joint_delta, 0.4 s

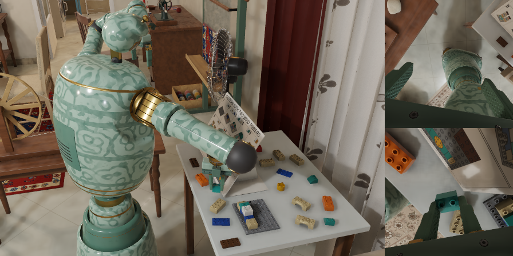R joints 63 77 -90 136 -148 85 -1, 319 -307 55, -1 0 -100, 65 -76 0, 30. L joints 127 54 -73 127 -109 141 -153, 351 220 429, 0 1 -100, 0 -100 -1, 110. Torso joints 273. Base. Camera -457 -1094 932, 56 67 -49, 76 -65 -1

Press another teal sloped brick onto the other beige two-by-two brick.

R509661520462636405232470 L500500500500500500499500 B500500500
